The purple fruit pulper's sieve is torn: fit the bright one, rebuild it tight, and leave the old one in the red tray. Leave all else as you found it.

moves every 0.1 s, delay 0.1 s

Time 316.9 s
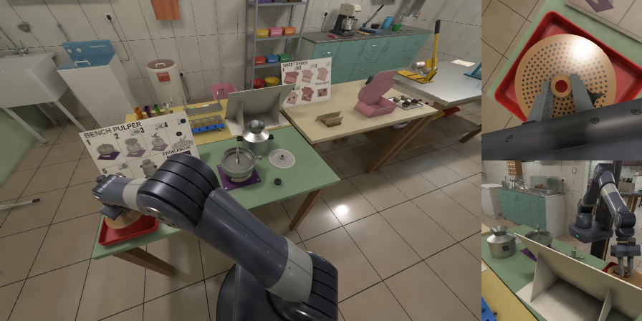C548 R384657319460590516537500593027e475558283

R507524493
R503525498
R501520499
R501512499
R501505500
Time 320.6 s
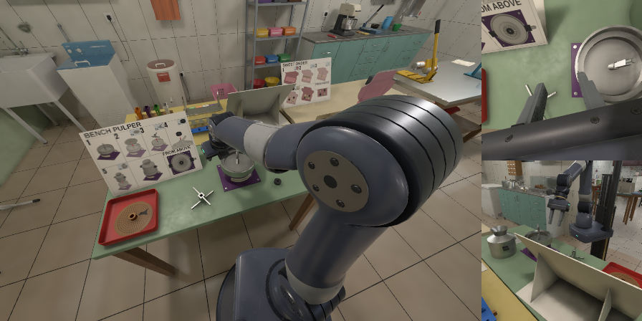C548 R478621363478590537587500550046e529530274

R551491524501510499500
R550493524500509499500
R549494524500509499500
R550497524500510499500
R551499524500510500500
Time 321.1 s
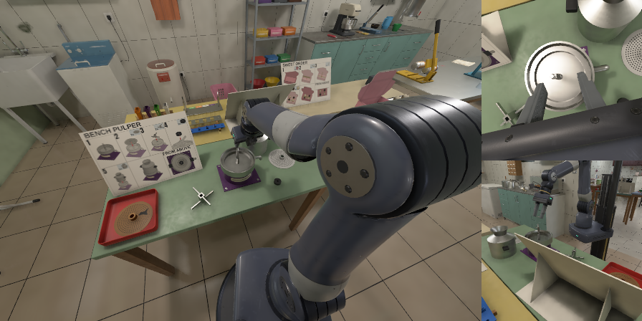C549 R508616377485590540594500535046e537528277

R551502525501510500500
R549505524501510499500
R548510523500509499500
R549514523500509500500
R547520522500510500500
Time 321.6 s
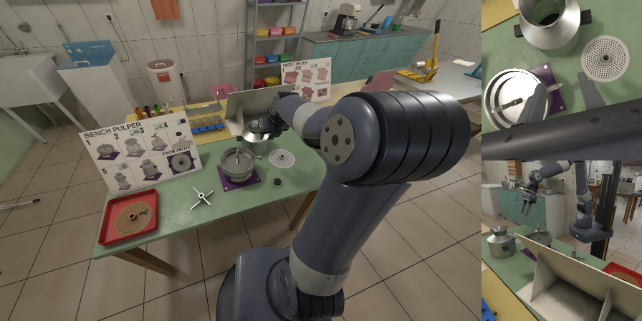C549 R533621390493590542599500516046e538533288

R543525520501510499500
R538532518501510499500
R534540516500510500500
R526546513500509500500
R518547509501509499500
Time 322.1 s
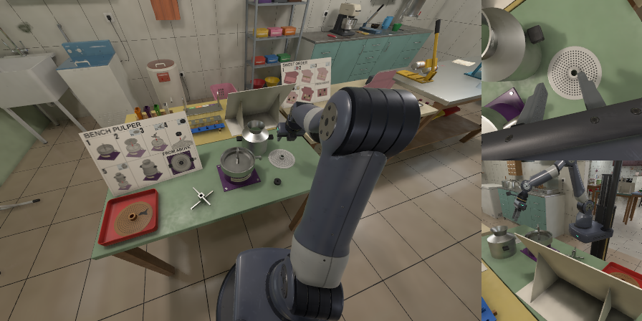C549 R554639400501591542600500498046e544541304

R511542505501508499500
R505535502500506500500
R502524500500504500500
R500515499501503500500
R500506499
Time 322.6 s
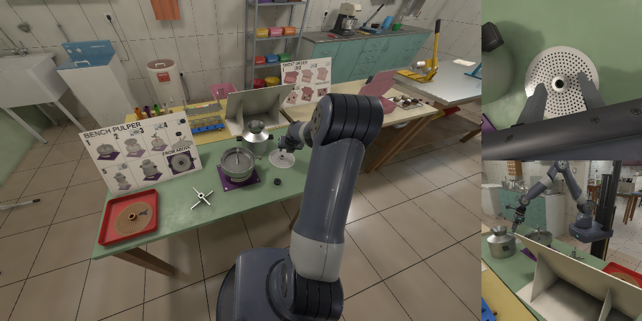C549 R558658401506590542599500486046e546547314

R500500499500500500500
hold
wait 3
R500500499
hold
hold
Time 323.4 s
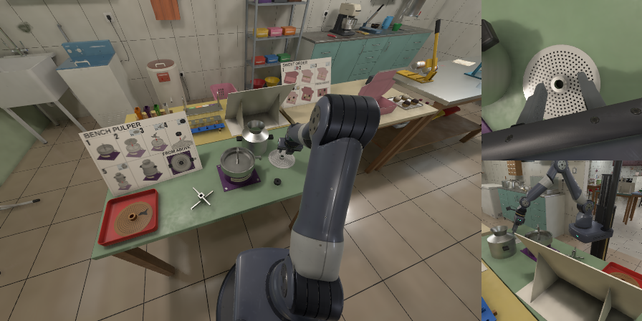C549 R558659401507590543599500485046e546548314

hold
R496508500500499500500
R493517502500498500500
R494521502
R497519501
R499516500
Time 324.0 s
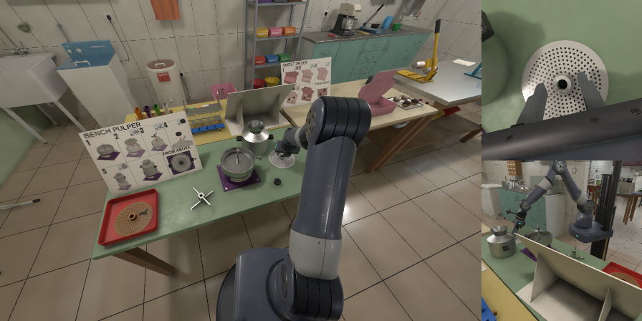C549 R556666402506590543599500487046e545552319

R500512499
R500507499
hold
hold
R500499499500500500469
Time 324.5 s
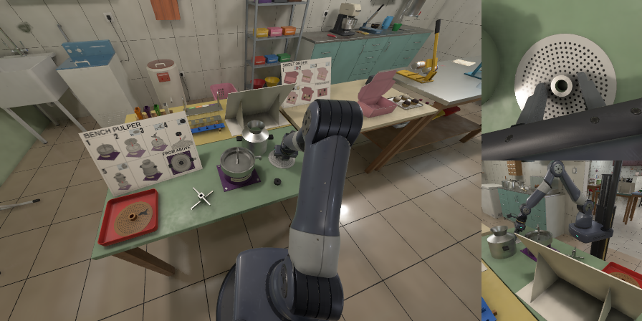C549 R556671402506590543599500487046e545553321

hold
hold
hold
hold
hold
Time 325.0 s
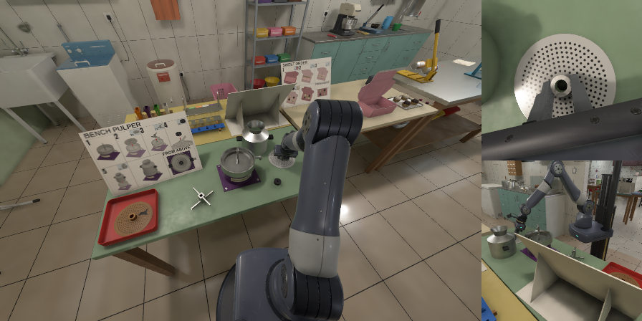C549 R556671402506590542599500487026e545553321

hold
hold
R500485499500498500500
R500469499500497500500
R497456498501496500500
R494451496500494500500
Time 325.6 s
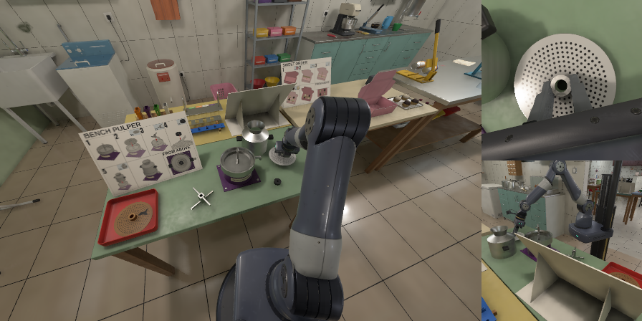C549 R555660402504590543600500491026e545548314

R490448494500493500500
R486448492500493500500
R480452490500493500500
R475455489500493500500
R470458487500493500500
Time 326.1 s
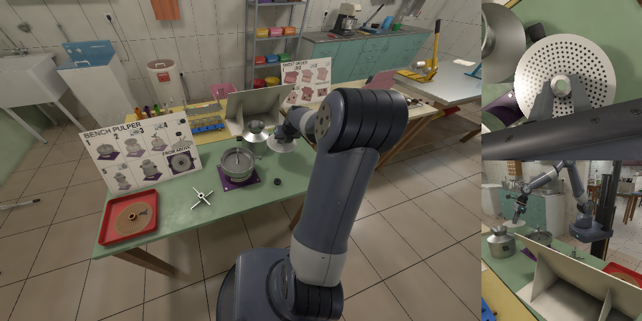C549 R546633398498590543600500505026e541537298

R466463484500493500500
R462469482500493500500
R459474481500492501500
R456481480500492501500
R453487479500493500500
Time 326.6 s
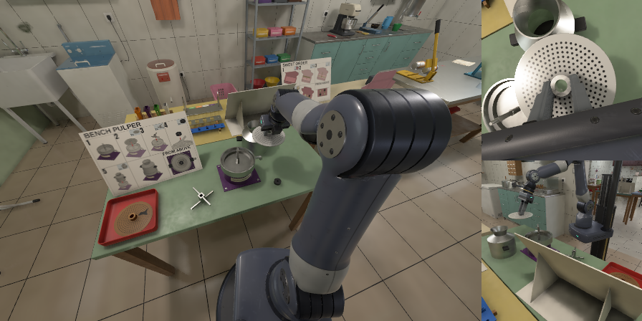C549 R524617389492590542598500519026e535532285

R453493479500493500500
R453498479500493501500
R453504480500493501500
R458510482500493501500
R471515487500495501500
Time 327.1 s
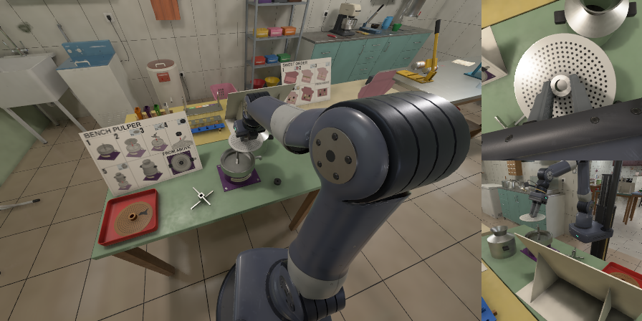C549 R498618378487590541595500531026e531530279

R485515493500497500500
R495509497
hold
hold
hold
hold
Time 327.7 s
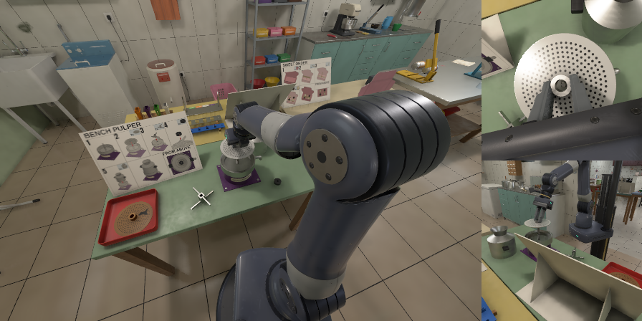C549 R494622377486590541594499534026e529531280

hold
R501499500
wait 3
R501502499
R502508499
R501512499500499501500
R501512499
R501512499
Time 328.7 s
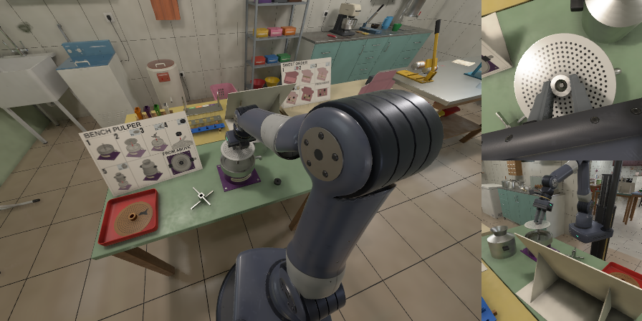C549 R494626376485590540594500535026e529531282

R501510499
R500511499
R501516499
R501519499
R501519499
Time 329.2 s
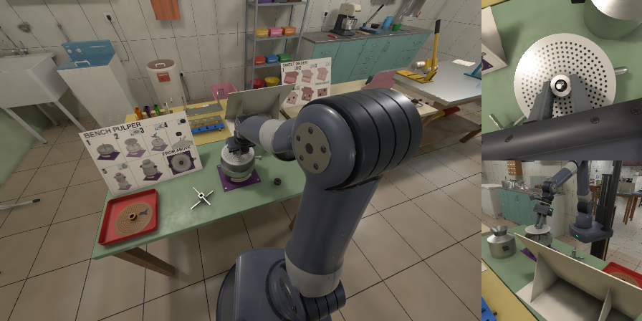C549 R495635376485590540594500535026e527533286

R501516499
R500511499
R501507499
R501506499
R501506499
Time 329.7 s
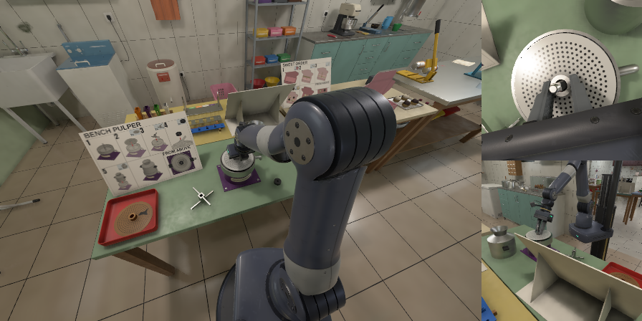C549 R495642376485590541594500535026e526534290

R501506499
R501506499
R501506499
R501505499
hold
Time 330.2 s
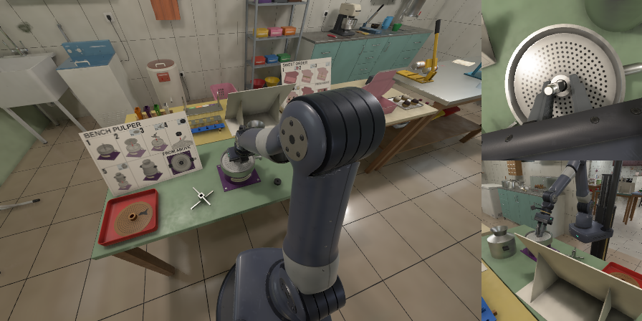C549 R495645376485590541594500535026e525535292

hold
R501501499500500500520
R501500499
hold
hold
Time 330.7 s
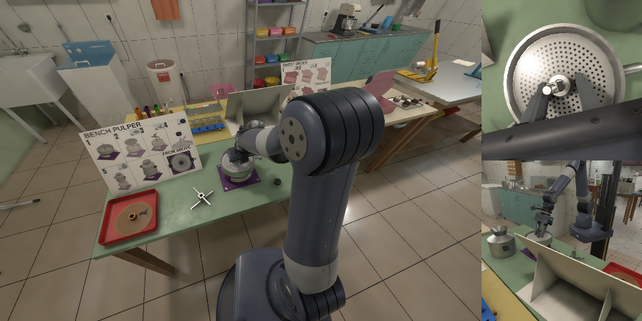C549 R495645376485590541594500535045e525535292

hold
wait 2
R502488494
R505475489
R506466485
R506466483
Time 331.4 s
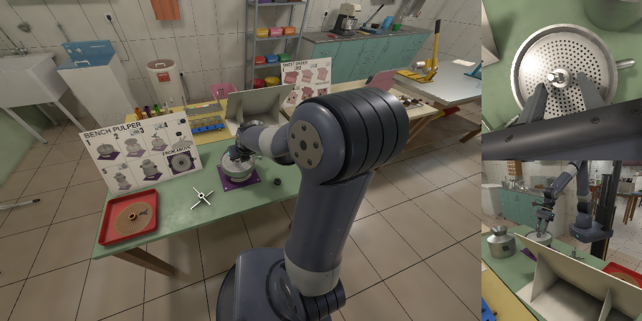C549 R496636372485590541594500535046e528532283

R504471484
R500480485499498500500
R489492481499495500500
R478503476499493499500
R470512472499491499500
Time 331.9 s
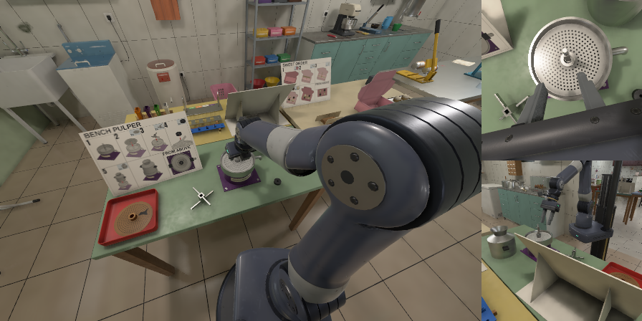C549 R495627362483591539591500541046e535527273

R465518471499490500497
R465521471499489500500
R464523471499488500500
R464525471499489500500
R466527473499489500500
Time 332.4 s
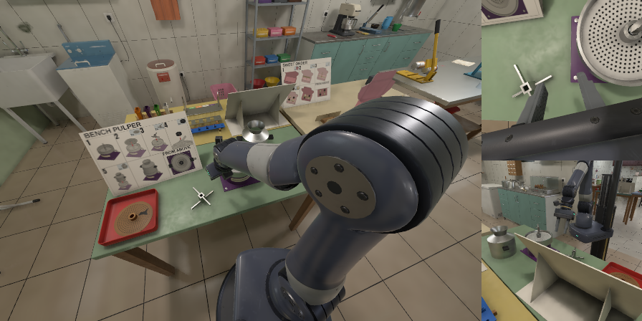C549 R475638346477591533581499559043e529528275

R466529474499489500500
R469529477499490501500
R478527483499491501500
R488521490499493500500
R494512495
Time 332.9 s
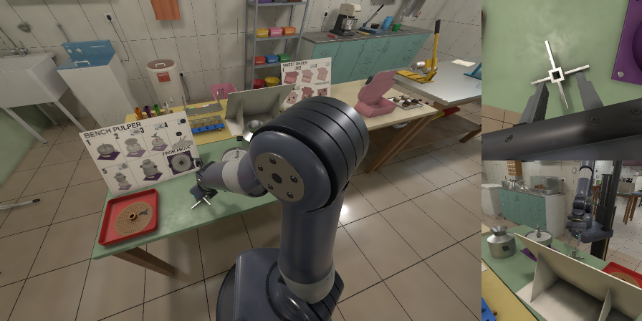C548 R459655335472592528570500571043e514534281

hold
hold
hold
R498509502
R494518504500501500500
R493521506
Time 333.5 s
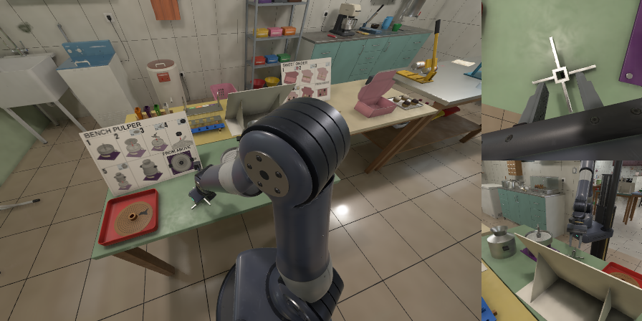C549 R460657336472592527569500572043e513535285

R495518506
R496515505
R497512503
R499506501
R500501500
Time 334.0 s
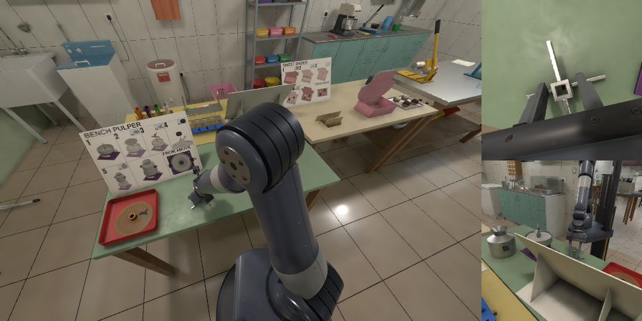C549 R454668338472592527570500571043e504541290

hold
R501499500500500501469
hold
hold
hold
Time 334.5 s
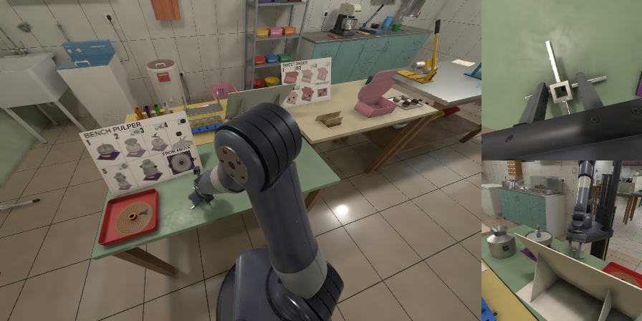C549 R454668338471592527570501571043e504541290

hold
hold
hold
hold
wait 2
R501486500500502500500
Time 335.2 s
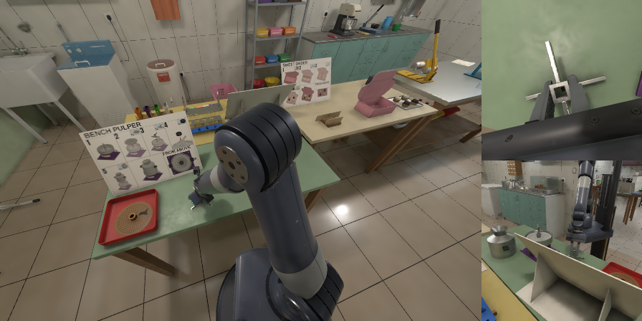C548 R454668338471592527570501571022e504541290

R502470500500503500500
R504457502501505500500
R507450505500508500500
R511448508500509500500
R514450512500508500500
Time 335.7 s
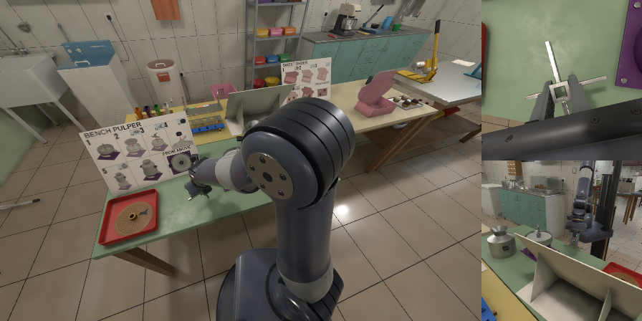C548 R457645341475592531578500563022e517533278

R517454516500508500500
R521456520500508500500
R526460524500508500500
R529463527501509500500
R532470530501509500500
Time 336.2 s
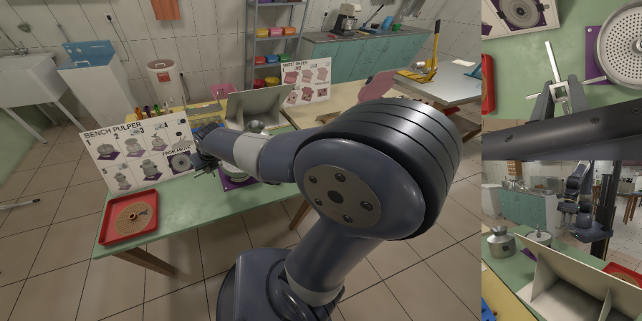C549 R471621352480592534586500551022e531528272

R534475532500508500500
R536483534500508500500
R537489536501508499500
R536496535501508499500
R533503532500508500500
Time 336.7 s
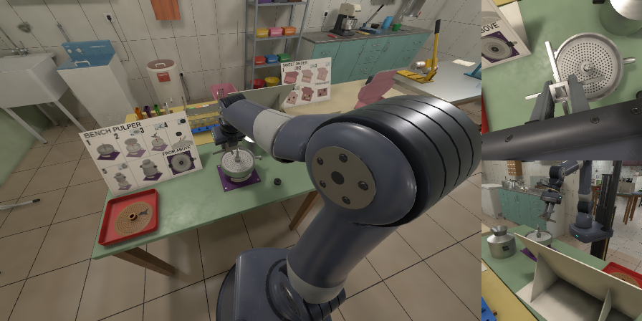C549 R488614371486592537593500536022e529530276

R523510522500506500500
R512513511501504500500
R505508504
hold
hold
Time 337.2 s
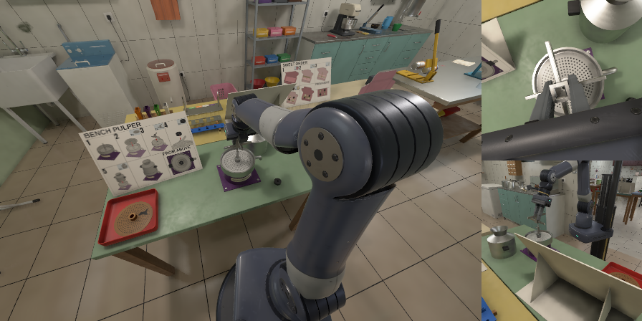C549 R494619378488592538595500530022e529531281

hold
hold
hold
R500499498
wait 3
R501502500
R500508500
